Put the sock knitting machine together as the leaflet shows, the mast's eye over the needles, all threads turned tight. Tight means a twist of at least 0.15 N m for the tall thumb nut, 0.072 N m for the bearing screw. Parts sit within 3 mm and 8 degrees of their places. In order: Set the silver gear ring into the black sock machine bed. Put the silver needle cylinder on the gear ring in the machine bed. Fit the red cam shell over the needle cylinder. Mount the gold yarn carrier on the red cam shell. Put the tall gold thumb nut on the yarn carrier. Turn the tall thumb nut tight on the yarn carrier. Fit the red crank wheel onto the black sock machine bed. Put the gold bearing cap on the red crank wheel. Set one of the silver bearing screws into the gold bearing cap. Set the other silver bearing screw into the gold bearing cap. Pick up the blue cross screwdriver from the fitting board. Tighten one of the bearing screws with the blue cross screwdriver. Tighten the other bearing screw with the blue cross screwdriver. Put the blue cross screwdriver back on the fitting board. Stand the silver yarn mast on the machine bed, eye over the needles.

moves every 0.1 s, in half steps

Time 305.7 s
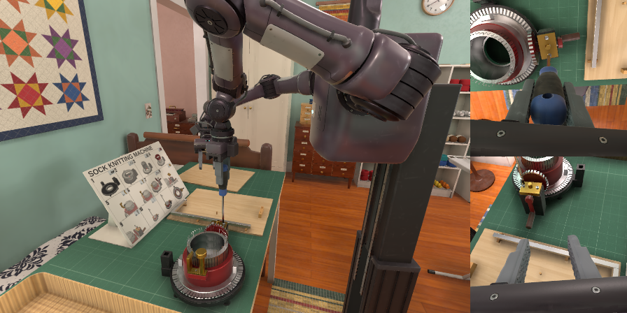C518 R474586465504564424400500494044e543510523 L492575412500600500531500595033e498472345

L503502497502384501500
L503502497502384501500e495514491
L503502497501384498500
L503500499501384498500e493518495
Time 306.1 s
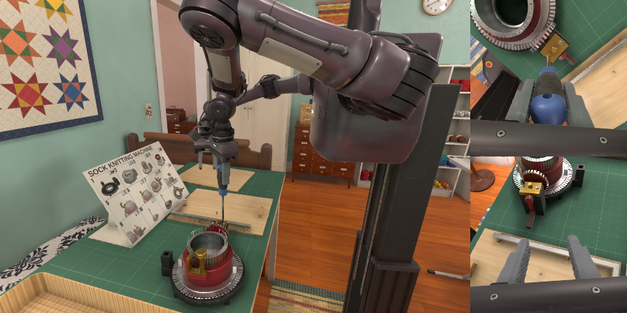C518 R474586465504564424400500494044e543510523 L492575412500600501455499589033e496477343

L503502499500384500500
L501502496500384500500e493520495
L503502497500384500500e497510497
L503500497502386501500e503490503
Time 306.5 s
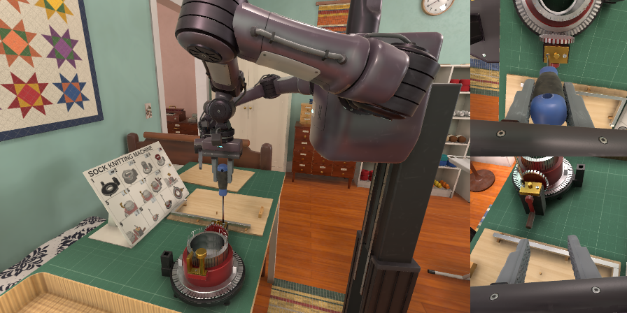C518 R474586465504564424400500494044e543510523 L492575412499600501401499510033e494482342

L503502497500384500500e501494503
L503508499501384498500
L503514499503400499500
L501514498502482501500
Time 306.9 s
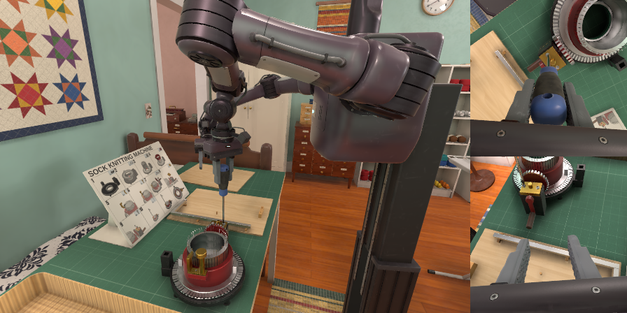C518 R474585465504564424400500494044e543510523 L492576412499600500426499433033e494484342

L501514498502570501500
L501514498500610500500
L501514498500618500500
L501514496500620500500e507476505
